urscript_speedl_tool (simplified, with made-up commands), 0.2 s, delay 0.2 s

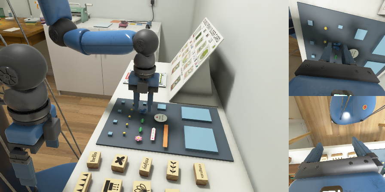R -215 357 304, -8 100 1, 6 0 100, 94. L 11 385 570, 0 100 0, 99 0 -13, 34. Base. Camera 1226, 2 52 86, 100 -4 0

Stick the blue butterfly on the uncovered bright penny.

right: speedl(in_tool([0.000, 0.000, 0.000, 0.00, 0.00, 0.00]), a=5)
right: rq_move(0)
left: speedl(in_tool([-0.001, 0.000, 0.014, 0.00, 0.00, 0.00]), a=5)
left: rq_move(162)
set_base([0.000, 0.000, 0.00])
